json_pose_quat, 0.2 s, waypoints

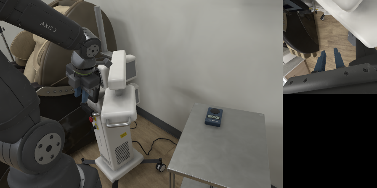R 299 -15 971, 22 35 -91, -47 -78 -41, 26. Camera -299 -303 1323, 86 10 -50, 7 -99 -8
{"arm": {"position": [0.299, -0.015, 0.971], "rotation": [0.202, -0.942, 0.262, -0.062], "gripper": 0.026}}

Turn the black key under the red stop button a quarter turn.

{"arm": {"position": [0.326, 0.039, 0.938], "rotation": [0.221, -0.933, 0.270, -0.086]}}
